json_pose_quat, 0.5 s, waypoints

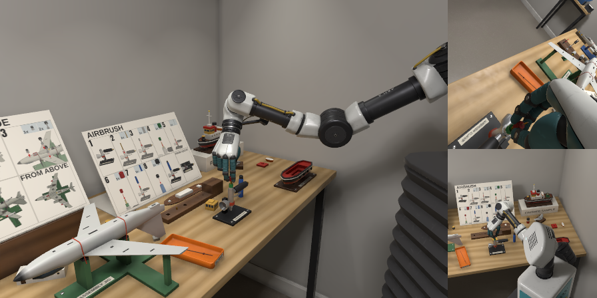R 570 -314 140, 0 0 -100, 30 95 0, 1, tips 15 38 124, 24 55 125, 6 54 125, -10 40 60, -21 40 55. Base. Camera 641 625 538, -5 -95 -31, -100 5 0
{"arm": {"position": [0.570, -0.314, 0.140], "rotation": [0.001, 0.153, 0.988, -0.002], "gripper": 0.001, "thumb": [0.015, 0.038, 0.124], "index": [0.024, 0.055, 0.125], "middle": [0.006, 0.054, 0.125], "ring": [-0.010, 0.040, 0.060], "little": [-0.021, 0.040, 0.055]}, "base": [0.000, 0.000, 0.000]}

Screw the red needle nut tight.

{"arm": {"position": [0.570, -0.311, 0.141], "rotation": [-0.003, 0.593, 0.805, -0.002], "gripper": 0.000, "thumb": [0.016, 0.049, 0.121], "index": [0.023, 0.051, 0.124], "middle": [0.006, 0.051, 0.124], "ring": [-0.010, 0.041, 0.058], "little": [-0.021, 0.041, 0.052]}}
